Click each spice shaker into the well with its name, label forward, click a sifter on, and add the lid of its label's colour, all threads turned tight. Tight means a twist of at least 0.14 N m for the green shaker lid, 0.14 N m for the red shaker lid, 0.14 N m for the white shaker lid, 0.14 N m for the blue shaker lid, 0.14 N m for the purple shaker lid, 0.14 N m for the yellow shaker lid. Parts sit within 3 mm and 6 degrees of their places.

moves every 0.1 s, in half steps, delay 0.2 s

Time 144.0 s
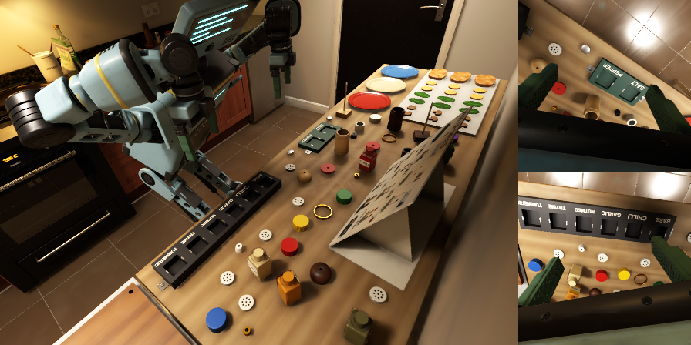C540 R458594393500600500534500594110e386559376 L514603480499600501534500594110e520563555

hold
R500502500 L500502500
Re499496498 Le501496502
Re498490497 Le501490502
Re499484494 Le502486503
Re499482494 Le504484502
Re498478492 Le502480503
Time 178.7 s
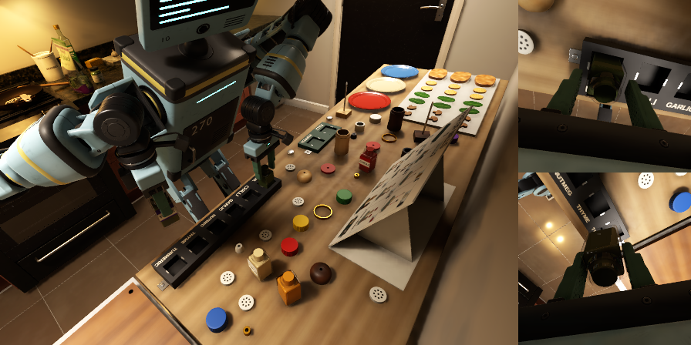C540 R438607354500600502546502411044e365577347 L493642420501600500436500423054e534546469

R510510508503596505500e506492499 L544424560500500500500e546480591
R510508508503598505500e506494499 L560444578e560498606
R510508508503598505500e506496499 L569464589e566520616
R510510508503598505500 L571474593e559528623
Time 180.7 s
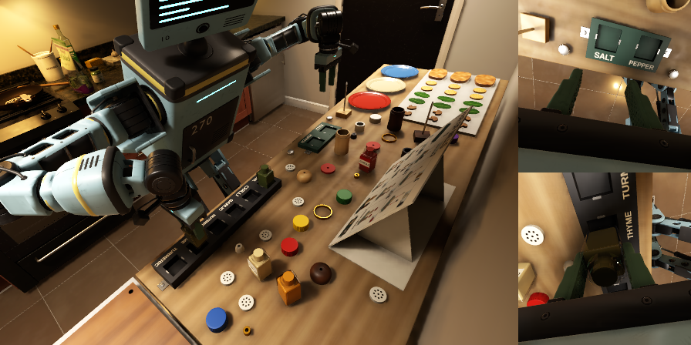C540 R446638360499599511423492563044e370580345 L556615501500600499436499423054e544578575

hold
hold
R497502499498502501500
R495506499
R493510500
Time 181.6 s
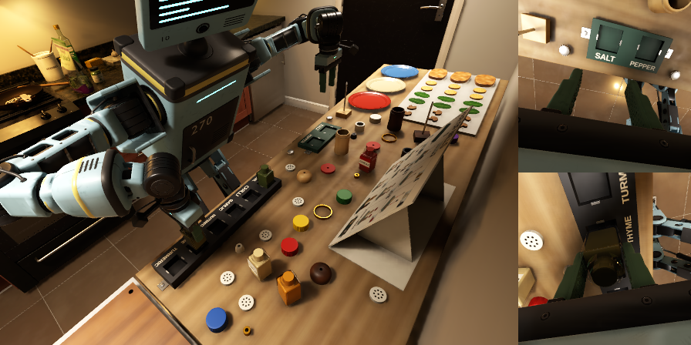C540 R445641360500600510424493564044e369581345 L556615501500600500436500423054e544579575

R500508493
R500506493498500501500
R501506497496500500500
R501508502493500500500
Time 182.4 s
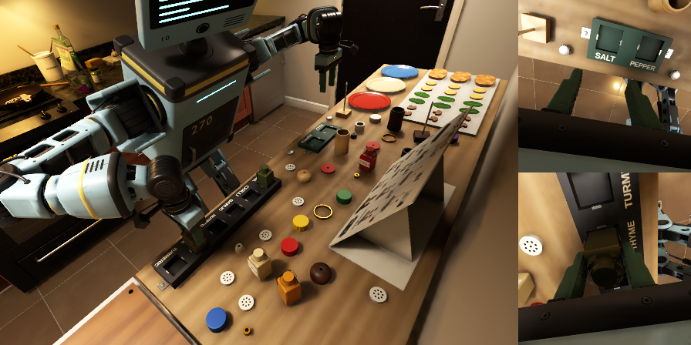C540 R444644360499600504424497565044e369582345 L556615501500600500436500423054e544579575

R499506505493500500500
R499508503
R500508500
R500508500
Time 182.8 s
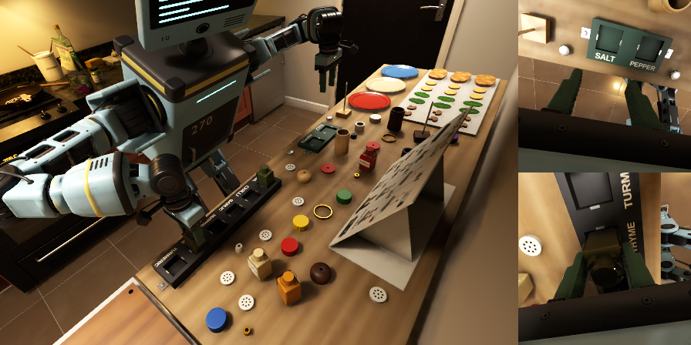C540 R444646360500600499424501565044e369582345 L556615501500600500436500423054e544579575

R500508500
R500510500
R500514500
R500518500
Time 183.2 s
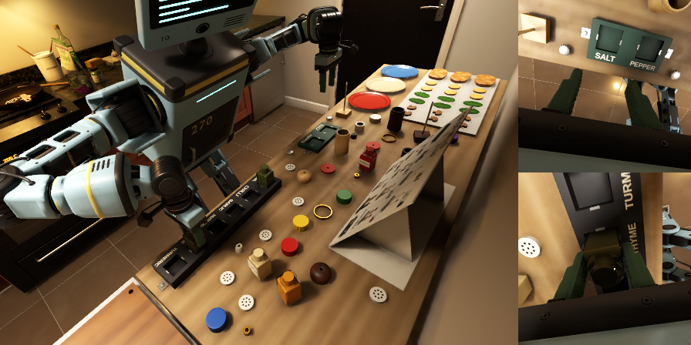C540 R444648360500600499424501565044e370582345 L556615501500600500436500423054e544578575

R500522500
R499524503
R499528503
R500500500
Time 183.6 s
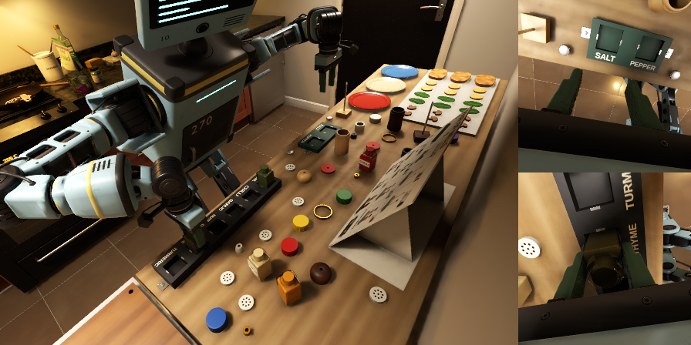C540 R444648360500600499424501565044e370582345 L556615501500600500436500423054e544578575

hold
hold
hold
hold
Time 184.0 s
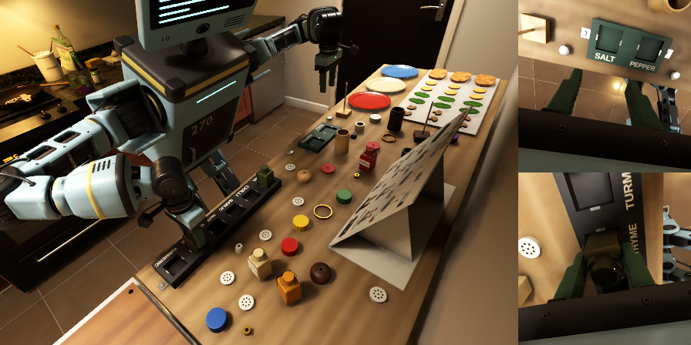C540 R444648360500600499424501565044e370583345 L556615501500600500436500423054e544579575

hold
R501500502500500500511
hold
hold
hold
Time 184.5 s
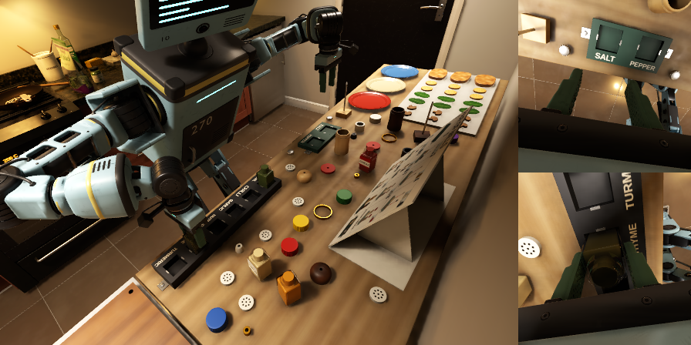C540 R444648360500600499424501565054e370583345 L556615501500600500436500423054e544579575

R498494501
R498476501
R500450500
R503424498500498500500
R513410490498492501500
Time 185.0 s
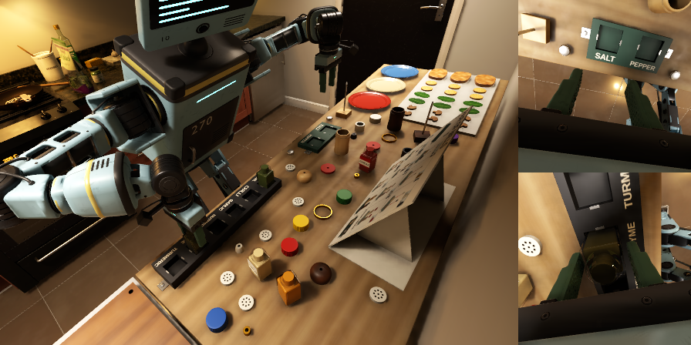C540 R444646361500600499424501565055e369582345 L556615501500600500436500423054e544579575

R531410481498482501500
R553422468500470500504e551458488
R578450455501458502500
R593478445501448502506
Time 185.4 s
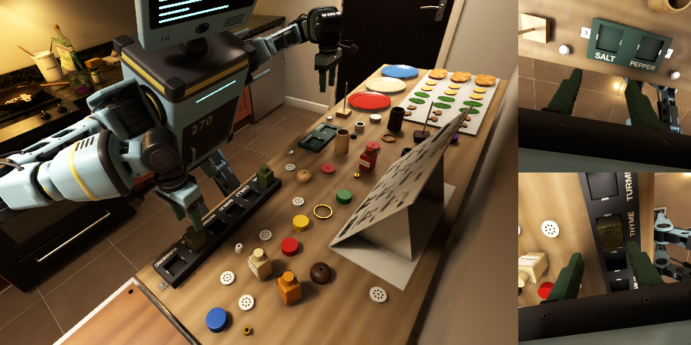C540 R447627359500600498420501559055e372577344 L556615501500600500436500423054e544579575

R603502442500442500500
R602516440499442498500e593486490
R603522439499442498500
R603522439497444499505
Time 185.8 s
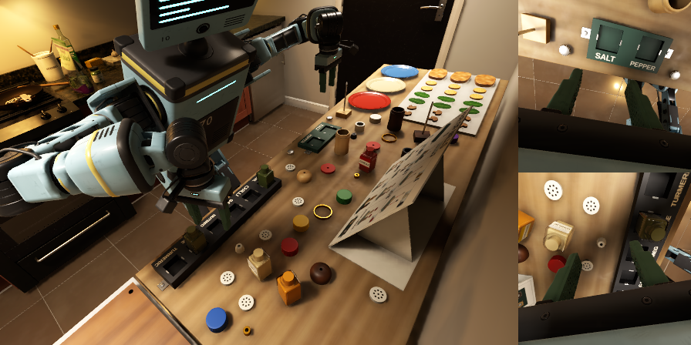C540 R466620348499600500403500526062e390571340 L556615501500600500436500423054e544579575

R603526442497444499500
R595530444499446498500
R583538452499454498500
R565542460499464498500
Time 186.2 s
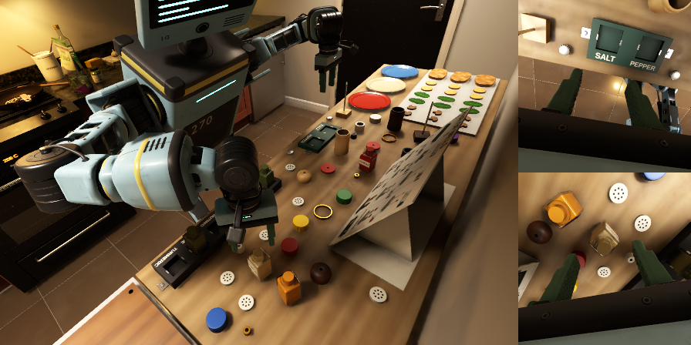C540 R489625335500600500401500483067e412570340 L556615501500600500436500423054e544578575

R539540476497478499500
R518534487497490499500
hold
hold
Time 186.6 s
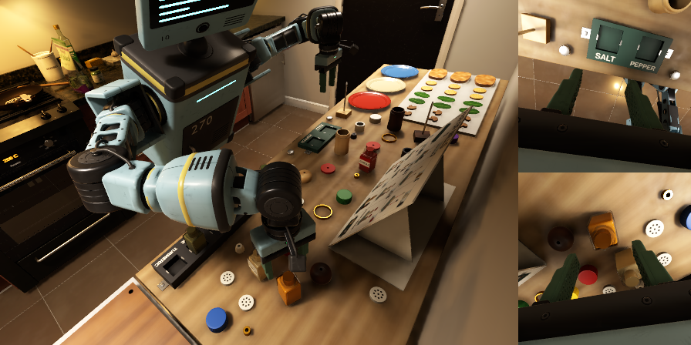C540 R503633327500600501410500457067e427575343 L556615501500600500436500423054e544578575

hold
R498520501
R496540500
R496554500
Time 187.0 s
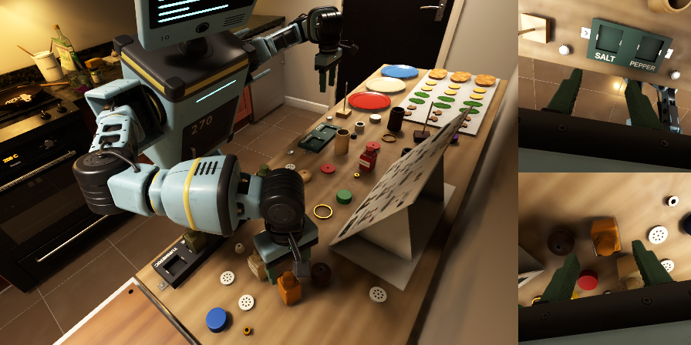C540 R503635326500600500410500456067e428576343 L556615501500600500436500423054e544578575

R497554499e499520498
R500550500e500518500
R500540500e503514501
R500520500
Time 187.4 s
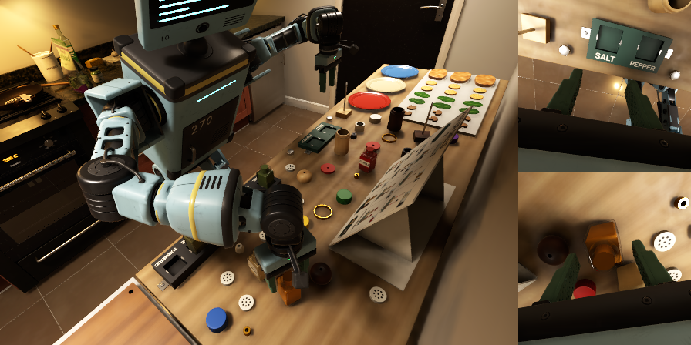C540 R502645326500600500410500456067e428581342 L556615501500600500436500423054e544578575

R500508500
hold
R500500500500500500469
hold
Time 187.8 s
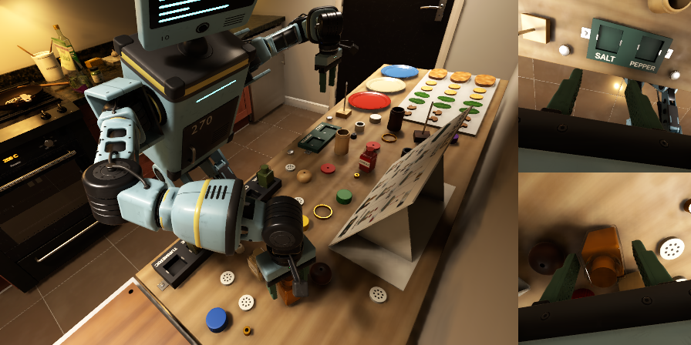C540 R503651326500600500410500456067e428583342 L556615501500600500436500423054e544578575

hold
hold
hold
hold
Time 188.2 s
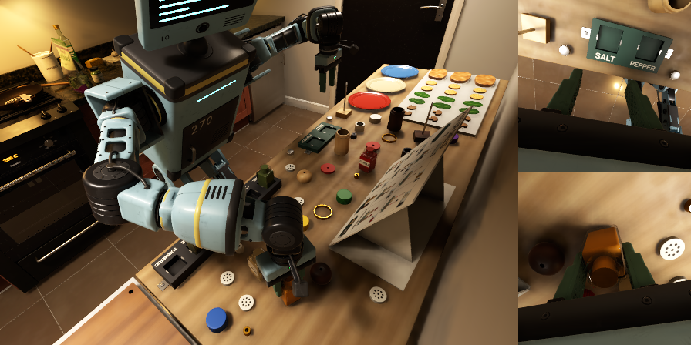C540 R503651326500600500410500456044e428583342 L556615501500600500436500423054e544578575

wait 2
R500480500
R500456500
R499428498
R492412498
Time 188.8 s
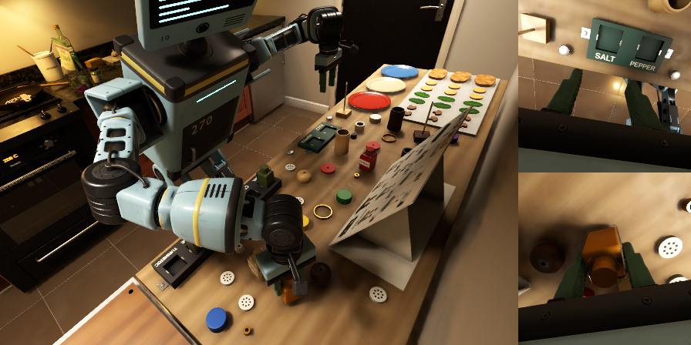C540 R502648326500600500410500456044e428582342 L556615501500600500436500423054e544578575

R478402495502496499500
R456410489503494501500
R429434483503490501500
R407464477503486501500
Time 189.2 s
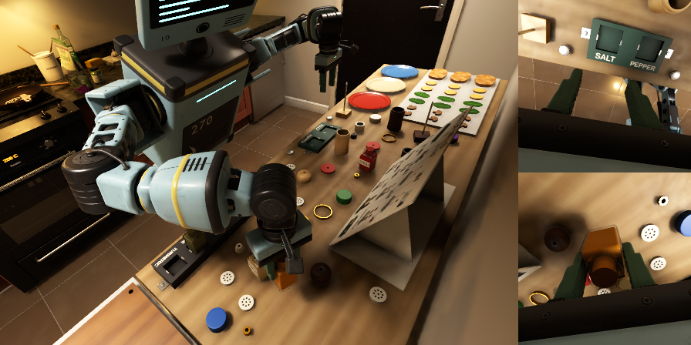C540 R499629325501600500411501454044e425575342 L556615501500600500436500423054e544578575

R392494477504484500500
R386512483507482500500e394512492
R387520499507480500500e391516499
R390518516505480501500e392520507
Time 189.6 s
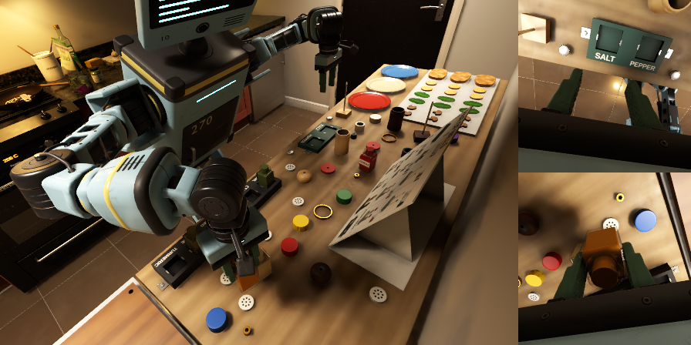C540 R478623321501600503416502445044e406572339 L556615501500600500436500423054e544578575

R394522537505482501500e393524514
R401520553506482499500e396524521
R407522566506482499500e403528529
R416522573505484501500e412526533
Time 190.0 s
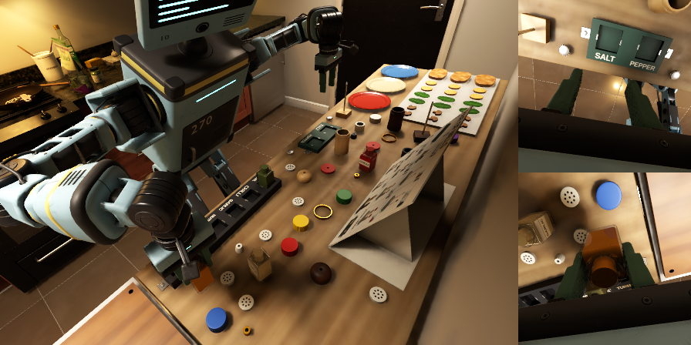C540 R454628326500600507425505434044e382577341 L556615501500600500436500423054e544578575

R428530570505486501500
R439538558504488500500
R460540538504492500500
R481532519
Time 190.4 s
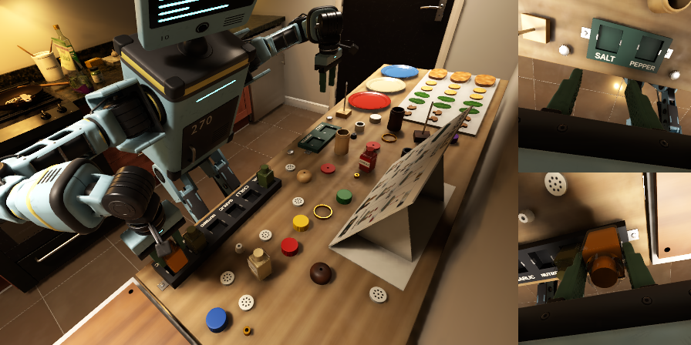C540 R437634341500599510434507425044e363583348 L556615501500600500436500423054e544578575

R494518506500498500500
hold
R500500500
hold
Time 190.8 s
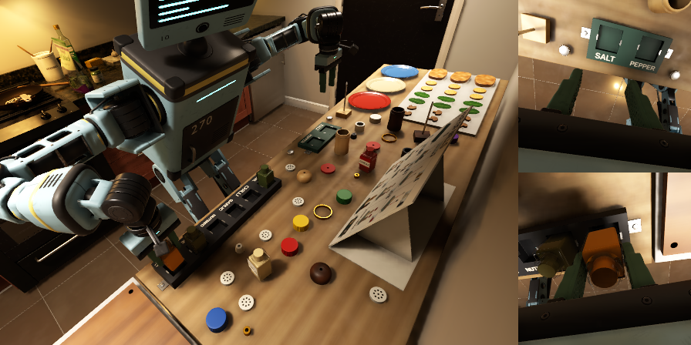C540 R433640345500599511436508423044e357585352 L556615501500600500436500423054e544578575

R500500500
R499502503
R496506505499502503500
R496508505
R498510504
R500510500
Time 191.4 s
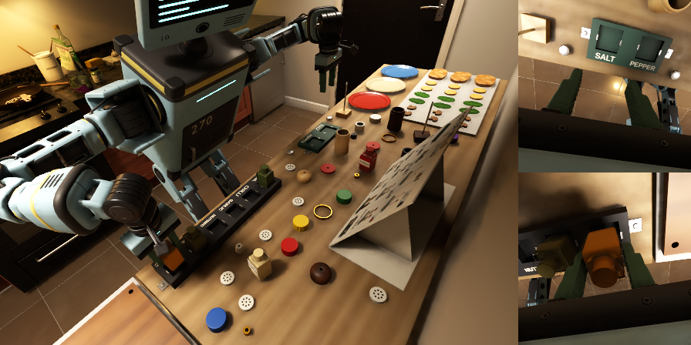C540 R432640345499599511436508424044e357585352 L556615501500600500436500423054e544578575

R500506496
R500504493498500501500
R501506497496500500500
R500508500493500500500
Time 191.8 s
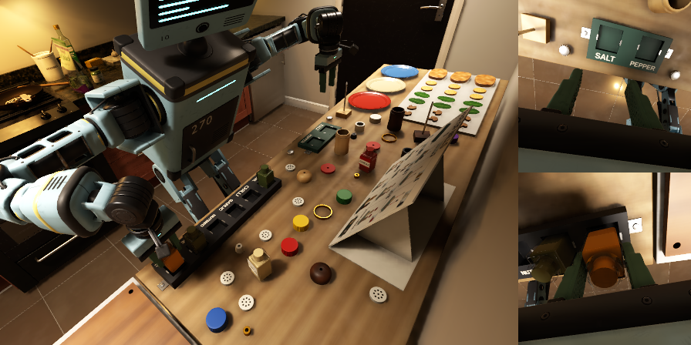C540 R432643345499599511435507424044e357585352 L556615501500600500436500423054e544578575

R501508502492500498500
R500508504492500498500
R500508504492500498500
R500508504490500499500
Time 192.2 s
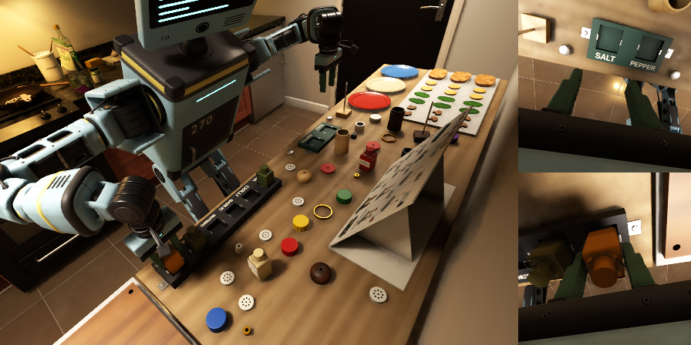C540 R432644345498600507435504424044e356586352 L556615501500600500436500423054e544578575

R500508504492500498500
R500508504
R498508501
R500510500
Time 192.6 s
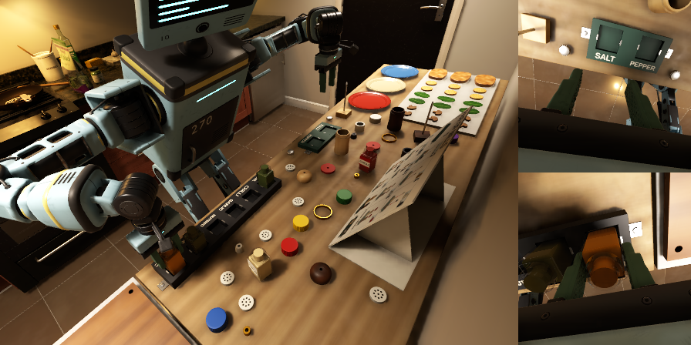C540 R432646346500600500435499424044e355586353 L556615501500600500436500423054e544578575

R500510500
R500508500
R500508500
R500512500
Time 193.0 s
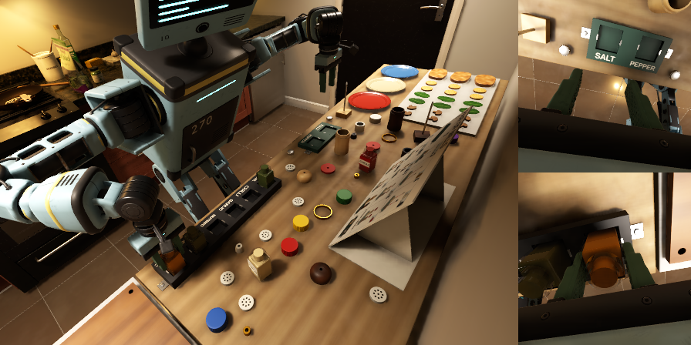C540 R432648346500600499435499424044e355586353 L556615501500600500436500423054e544578575

R500516500
R500520500
R500524500
R500526500
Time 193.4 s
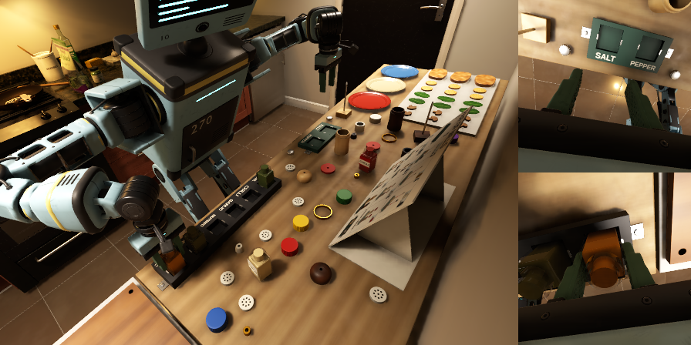C540 R432649346500600499435499424044e355586352 L556615501500600500436500423054e544578575

R500530500
R502500499
hold
hold
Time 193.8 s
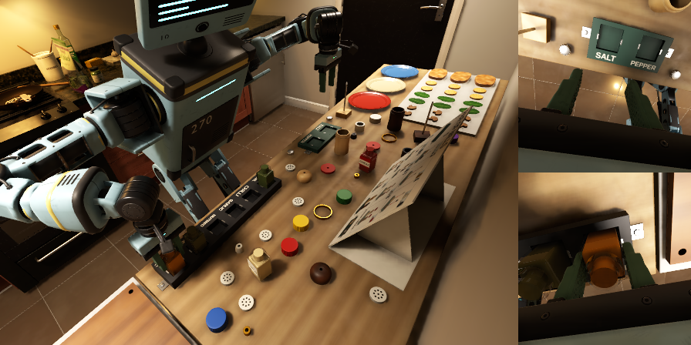C540 R432649346500600499435499424044e356586352 L556615501500600500436500423054e544578575

hold
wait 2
R500500500500500500500
hold
hold
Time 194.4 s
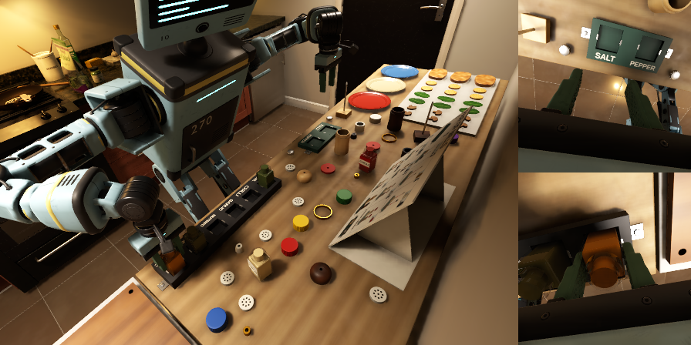C540 R432649346500600499435499424044e355586353 L556615501500600500436500423054e544578575

hold
R502500499500500500511 L505504485500510500500
R502498499 L511508468500522500503
R500484500 L517512447500536500500
R500466500501500502500 L523514430500548500500
R500444500 L528516412500562500500
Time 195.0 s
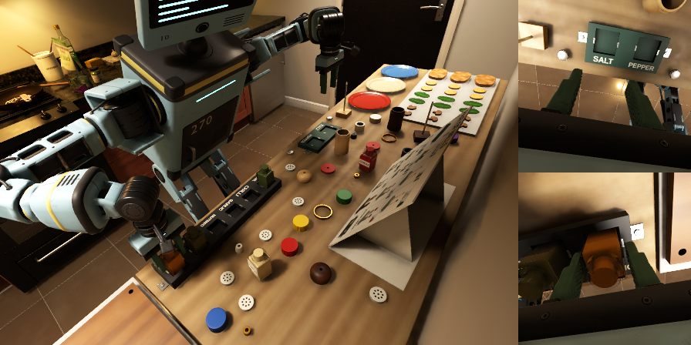C540 R432649346500600499435499424055e355586353 L557616497500600500430500428057e546577572

R502424499 L533518400499570498504
R503412501 L535520392499576498500e542472397
R506408506 L536522391499578498503
R514416519 L538522390499576498500
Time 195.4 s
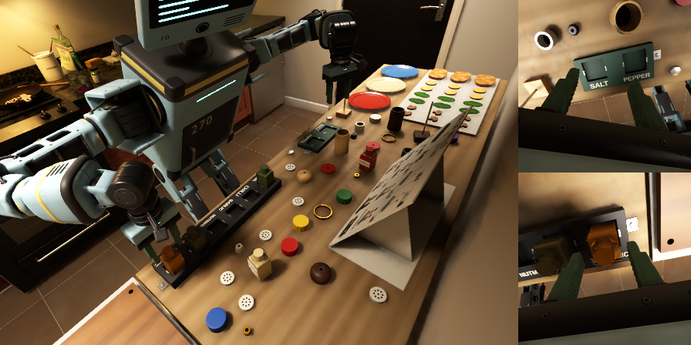C540 R432637346499600499435499424055e355585353 L563619479500600500406500466061e555572556

R522430529 L536522391499576498500
R523450526 L536524394499576498500
R516470518503500501500 L533528398499572498503
R508486509 L528534412499560498500
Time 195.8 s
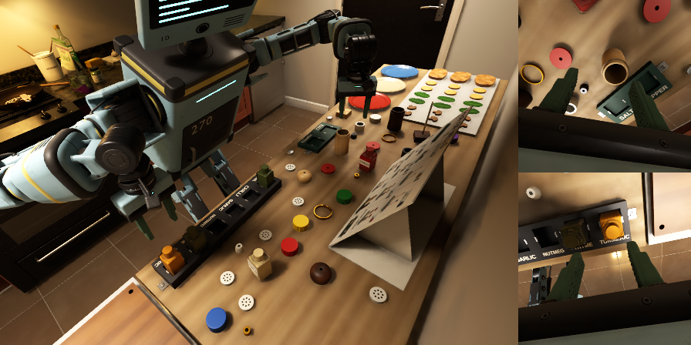C540 R435618350500600499435499424055e360582350 L571624455499600500403499523064e562569532

R501496502 L524536432499548498500
L516536457499530498500e498510454
L508532479499514498500e499508475
L505518492499506498500
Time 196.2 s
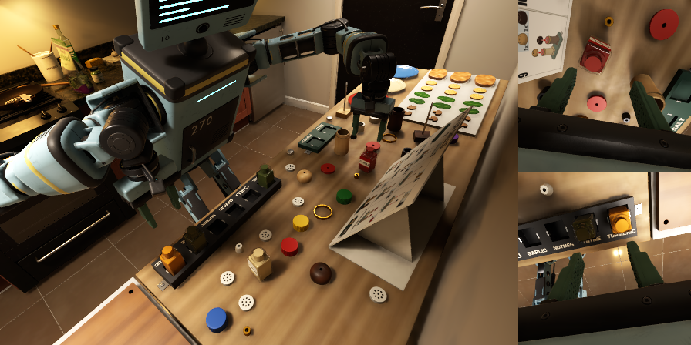C540 R437614353499600501436500424055e363580348 L577632436499600500424499564067e563573512

L502508499
L501500502500500500500
hold
L500500500
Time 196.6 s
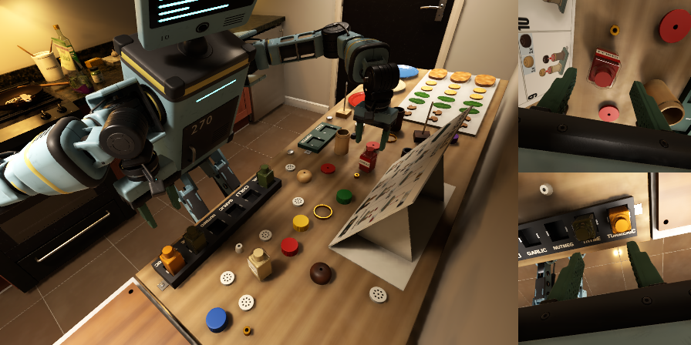C540 R437614353499600501436500424055e363580348 L578636433500600500428500570067e563575509

L503508501500506500500
L505520504500512500500
L506532506500514500500
L505540504500514500500
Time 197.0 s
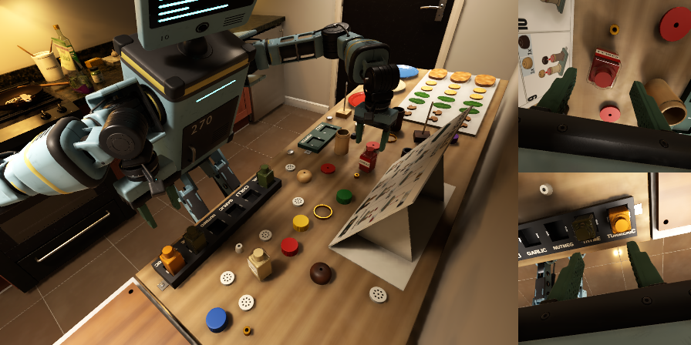C540 R437614353499600501436500424055e363580348 L578637433500600500431500572067e563575509

L502546503
L501546502
L500538500
L499526498
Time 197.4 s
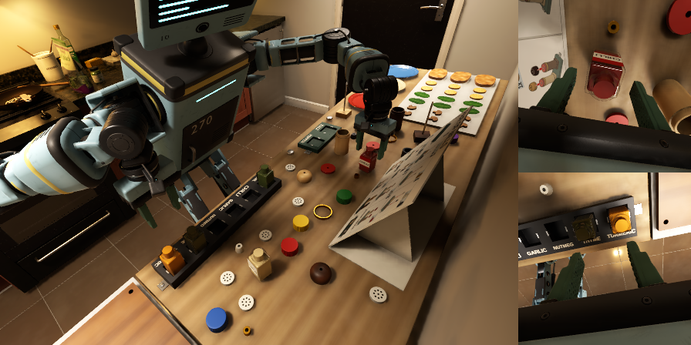C540 R437614353499600501436500424055e363580348 L579646434500600500436500577067e564579509

L500514500
hold
L500500500
L500500500500502500467
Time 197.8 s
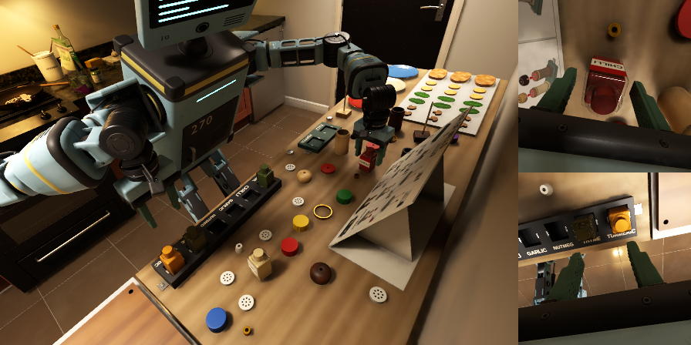C540 R437614353499600501436500424055e363580348 L579651434500600500436500577067e564582509

hold
L500500500500500500500
hold
hold
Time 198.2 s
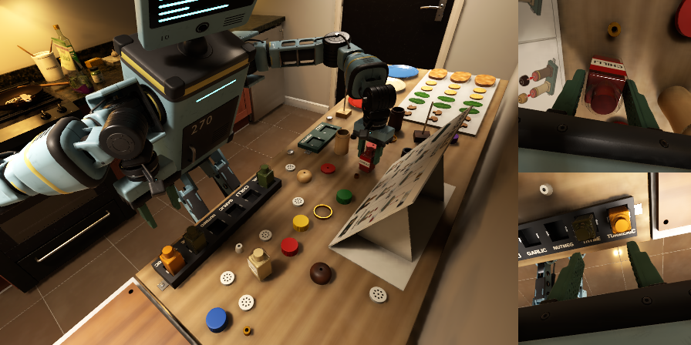C540 R437614353499600501436500424055e363580348 L579651434500600500437500577044e564582509

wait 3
L497482499
L489462497500504500500
L465446489498514501500
L436442480499526503500
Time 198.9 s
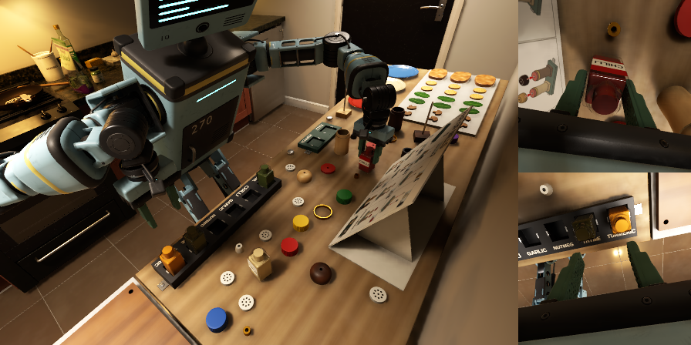C540 R437614353499600501436500424055e363580348 L579650434500600500437499577043e564582509

L415444472499534503500
L401454469499540503500e492468472
L396462468499542503500
L393464467499544503500
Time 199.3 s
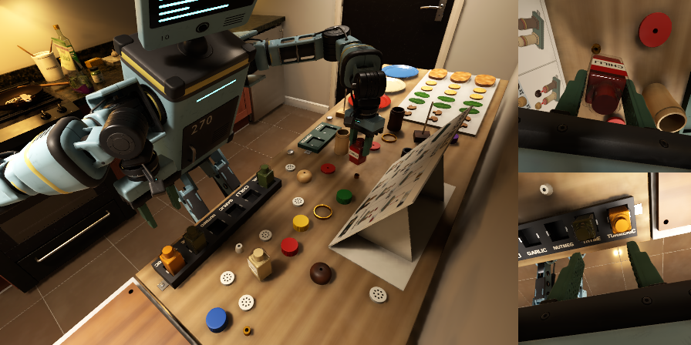C540 R437614353499600501436500424055e363580348 L566638430498600500451500587043e563576507

L390464466498544504500
L390464466498544504500
L390464466498544504500
L393464467498544504500
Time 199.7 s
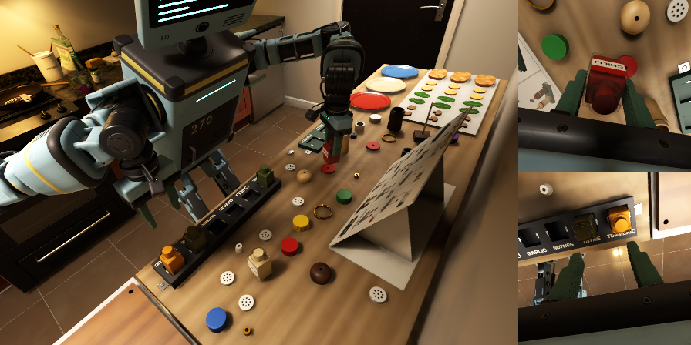C540 R437614353499600501436500424055e363580348 L543630423496600499482500598043e561571499

L393464467498544504500e471478438
L393466467498544504500e466478436
L390464466497544502500e461484432
L392468465495544503500e458486434
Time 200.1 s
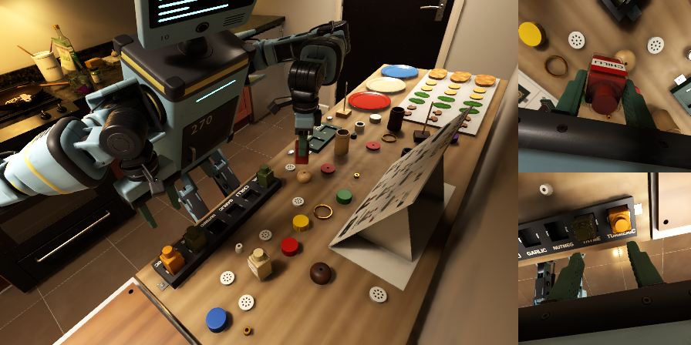C540 R437614353499600501436500424055e363580348 L519622416494600499515502599043e555567486

L393484467496544505500e456494436
L400504467495540503500e454504437
L418538473497532502500e462522446
L444568481497524502500e475538459
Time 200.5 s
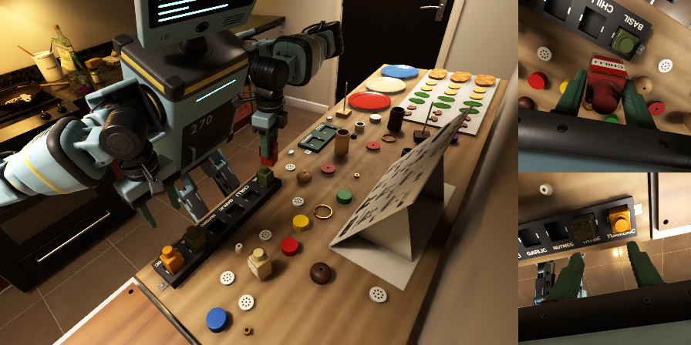C540 R437614353499600501435500424055e363580348 L495616409491600499547505588043e546564472

L470584490498514501500e490548476
L489584497e496542486
L497566499
L500548500
